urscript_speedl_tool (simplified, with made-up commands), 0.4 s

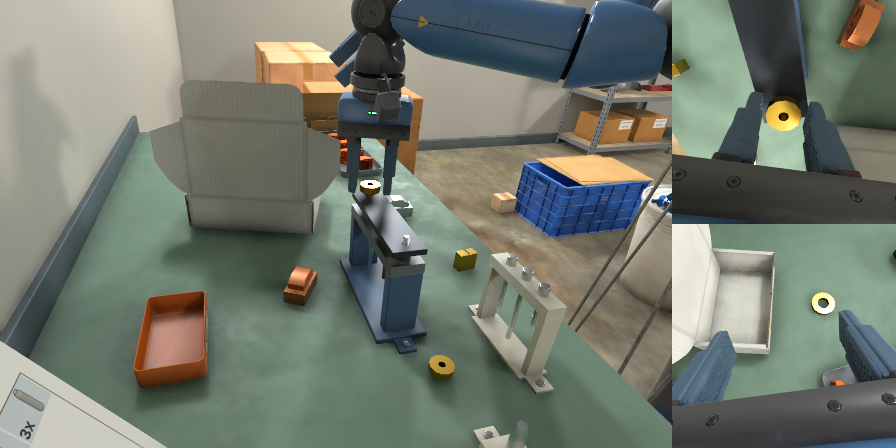R 14 132 839, -72 69 4, -11 -17 98, 94. L 57 248 569, 0 100 -1, -99 0 13, 39. Base. Camera 399, 2 49 87, 100 -3 0

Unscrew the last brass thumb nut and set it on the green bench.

right: speedl(in_tool([0.000, 0.000, 0.000, 0.00, 0.00, 0.00]), a=5)
right: rq_move(0)
left: speedl(in_tool([0.000, 0.001, 0.000, -0.01, 0.00, 2.04]), a=5)
left: rq_move(150)
set_base([0.000, 0.000, 0.000])
